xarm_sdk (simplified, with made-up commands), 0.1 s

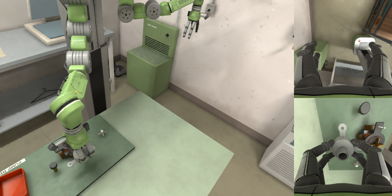R 394 -558 106, -2 1 -100, -98 17 2, 39, tips 18 -28 146, 18 27 146, -18 28 146, -18 -29 146. L 419 473 287, 0 0 -100, 0 -100 0, 126, tips 18 74 147, 18 -74 147, -18 -74 147, -18 74 147. Base. Camera 775 -781 745, -35 67 -65, 85 52 8
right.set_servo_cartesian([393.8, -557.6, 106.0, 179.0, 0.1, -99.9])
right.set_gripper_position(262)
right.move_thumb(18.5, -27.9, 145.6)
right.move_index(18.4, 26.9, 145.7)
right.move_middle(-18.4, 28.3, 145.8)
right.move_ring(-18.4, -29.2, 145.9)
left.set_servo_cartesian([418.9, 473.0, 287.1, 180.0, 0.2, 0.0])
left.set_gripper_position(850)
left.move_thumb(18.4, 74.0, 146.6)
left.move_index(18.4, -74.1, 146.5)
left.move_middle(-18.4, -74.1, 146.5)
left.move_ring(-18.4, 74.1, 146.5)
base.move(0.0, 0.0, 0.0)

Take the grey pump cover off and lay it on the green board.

right.set_servo_cartesian([413.4, -561.2, 75.2, 179.7, -0.1, -100.0])
right.set_gripper_position(162)
right.move_thumb(18.2, -14.2, 141.5)
right.move_index(18.4, 5.6, 138.8)
right.move_middle(-18.4, 5.6, 138.3)
right.move_ring(-18.4, -5.7, 138.3)
left.set_servo_cartesian([418.4, 473.3, 287.2, 179.9, 0.1, 0.0])
base.move(0.0, -0.1, 0.0)
